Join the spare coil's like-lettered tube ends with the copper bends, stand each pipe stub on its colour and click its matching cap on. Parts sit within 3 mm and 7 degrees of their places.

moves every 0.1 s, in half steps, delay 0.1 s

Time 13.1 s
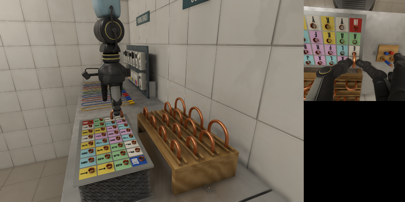C518 R461560405499600503467496594009t500482676i530614665m500515679r470614665e453375395

Rt500499500i500507495r500507495
Ri500507494r500507494
R500488500i500506495r500506495
R502468500500496500500
R508452497500488500500i500503497r500503497
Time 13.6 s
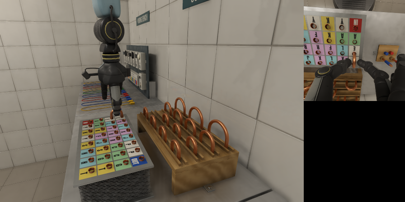C518 R461559405498600503467496594015t500480676i530622660m500518679r470622660e453375395

R516446495500476500500
R526454494500468500500
R534470494498464500500
R536482494498462500500e501490480
R538488496500462500500
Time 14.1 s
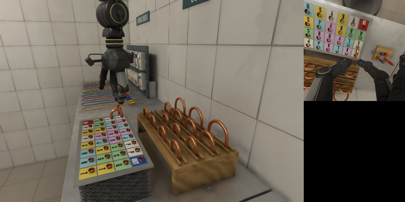C518 R466548404498600503446497584015t500480676i530624657m500518679r470624657e451364389

R538494494500462500500
R540498491498462498500
R540500493500462498500m500500499
R538502496500462500500
R540504491500464500500
